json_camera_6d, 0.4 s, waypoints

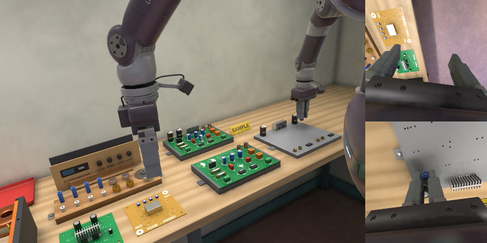R 510 -27 1084, 12 92 37, -88 27 -39, 14. L -61 72 515, 12 93 36, 15 34 -93, 94. Base. Camera 482, -11 -93 -36
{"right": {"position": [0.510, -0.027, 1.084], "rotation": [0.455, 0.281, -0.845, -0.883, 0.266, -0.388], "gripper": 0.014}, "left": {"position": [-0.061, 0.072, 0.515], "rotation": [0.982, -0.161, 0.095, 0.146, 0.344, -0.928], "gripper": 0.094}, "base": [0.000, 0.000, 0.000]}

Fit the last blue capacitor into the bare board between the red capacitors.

{"right": {"position": [0.419, -0.005, 1.011], "rotation": [0.052, 0.360, -0.931, -0.992, 0.125, -0.007], "gripper": 0.000}, "left": {"position": [-0.062, 0.073, 0.515], "rotation": [0.982, -0.161, 0.094, 0.146, 0.345, -0.927], "gripper": 0.094}, "base": [0.000, 0.000, 0.000]}
